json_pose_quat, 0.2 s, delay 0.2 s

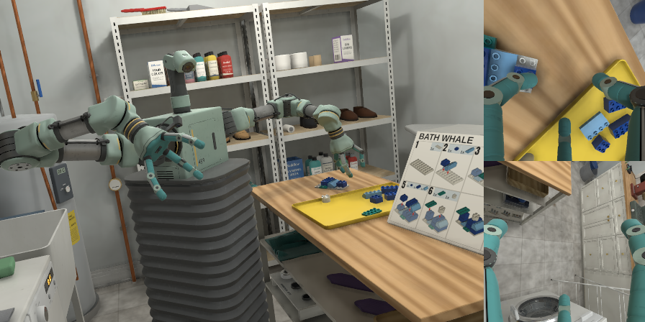R 339 -431 306, 78 1 -62, 29 -90 34, 142, tips 0 -82 147, 71 41 147, -71 41 147. L 471 454 83, 24 19 -95, 78 54 31, 76, tips 0 47 147, 40 -23 147, -40 -23 146. Base. Camera 943 -1198 501, -50 85 -19, 87 48 -13
{"right": {"position": [0.339, -0.431, 0.306], "rotation": [0.095, 0.877, 0.208, 0.423], "gripper": 0.142, "thumb": [0.000, -0.082, 0.147], "index": [0.071, 0.041, 0.147], "middle": [-0.071, 0.041, 0.147]}, "left": {"position": [0.471, 0.454, 0.083], "rotation": [0.066, 0.459, 0.875, 0.141], "gripper": 0.076, "thumb": [0.000, 0.047, 0.147], "index": [0.040, -0.023, 0.147], "middle": [-0.040, -0.023, 0.146]}, "base": [0.000, 0.000, 0.000]}

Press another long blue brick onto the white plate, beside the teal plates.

{"left": {"position": [0.552, 0.434, 0.079], "rotation": [0.030, 0.165, 0.963, 0.211], "gripper": 0.077, "middle": [-0.040, -0.023, 0.147]}}
